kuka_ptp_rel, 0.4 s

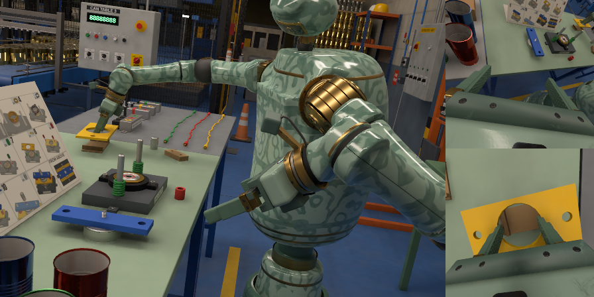R joints 90 62 -93 69 -115 71 -3, 594 -506 69, 34 -4 -94, -12 -99 0, 68. L joints -39 49 73 119 -95 99 -67, 310 461 216, 59 -55 -59, -60 -79 14, 110. Torso joints 323. Base. Camera 466 1118 470, -19 -95 -25, -98 16 13

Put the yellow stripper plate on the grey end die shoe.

R: PTP_REL {A1 6.76, A2 1.52, A3 -3.13, A4 19.63, A5 -9.52, A6 8.45, A7 17.64}
R: GRIP(89.7)
L: PTP_REL {A1 -0.02, A2 -0.08, A3 -0.13, A4 0.04, A5 -0.04, A6 -0.09, A7 -0.04}
SET_torso({t1 0.9})
